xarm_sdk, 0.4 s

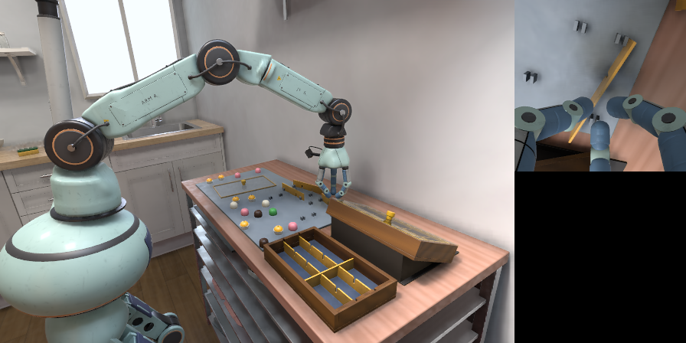R 607 -178 61, -1 0 -100, 97 -25 -1, 15, tips 0 -16 147, 14 8 147, -14 8 147. Base. Camera 28 -789 425, 44 84 -32, 87 -48 -8
arm.set_servo_cartesian([607.1, -178.5, 60.6, -179.5, 0.4, 75.8])
arm.set_gripper_position(92)
arm.move_thumb(0.0, -15.7, 146.6)
arm.move_index(13.6, 7.6, 146.6)
arm.move_middle(-13.8, 7.9, 147.1)
base.move(0.0, 0.0, 0.0)

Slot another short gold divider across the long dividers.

arm.set_servo_cartesian([608.1, -177.7, 40.2, -179.5, 0.4, 75.8])
arm.set_gripper_position(119)
arm.move_thumb(0.0, -18.3, 146.6)
arm.move_index(15.5, 8.5, 146.6)
arm.move_middle(-15.6, 8.8, 147.1)
